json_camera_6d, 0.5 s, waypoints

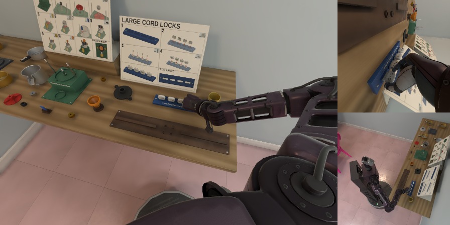R 102 -43 660, 21 -23 95, -97 -21 16, 20, tips 13 16 104, 13 60 105, 6 37 55, -9 35 49, -18 34 44. Base. Head -22 54. Camera 550, 0 -58 -81
{"arm": {"position": [0.102, -0.043, 0.660], "rotation": [-0.161, 0.952, 0.260, -0.965, -0.207, 0.160], "gripper": 0.020, "thumb": [0.013, 0.016, 0.104], "index": [0.013, 0.060, 0.105], "middle": [0.006, 0.037, 0.055], "ring": [-0.009, 0.035, 0.049], "little": [-0.018, 0.034, 0.044]}, "base": [0.000, 0.000, 0.000], "head": [-0.389, 0.951]}

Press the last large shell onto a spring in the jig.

{"arm": {"position": [0.103, -0.042, 0.663], "rotation": [-0.161, 0.952, 0.260, -0.965, -0.207, 0.159], "gripper": 0.005, "thumb": [0.014, 0.022, 0.103], "index": [0.013, 0.056, 0.104], "middle": [0.006, 0.037, 0.056], "ring": [-0.009, 0.035, 0.049], "little": [-0.018, 0.035, 0.044]}, "base": [0.000, 0.000, 0.000], "head": [-0.388, 0.951]}
